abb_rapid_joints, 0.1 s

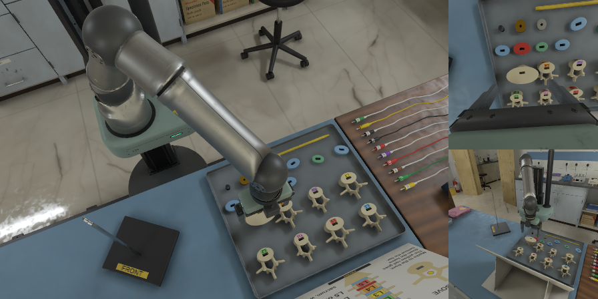R joints -18 31 14 98 -9 53 -145, 509 250 119, 0 0 -100, 0 100 0, 110. Torso joints 473. Base. Camera 732 115 904, -47 12 -87, 37 92 -7
MoveAbsJ [-17.8,30.8,13.7,97.6,-8.7,52.7,-145.0], vmax, fine, tool0;
g_MoveTo 110.0;
Set_torso [472.9];
Set_base [0.0,0.0,0.0];

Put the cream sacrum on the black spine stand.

MoveAbsJ [-17.6,31.7,13.7,98.0,-9.1,51.5,-145.3], vmax, fine, tool0;
Set_base [0.0,-0.1,0.0];
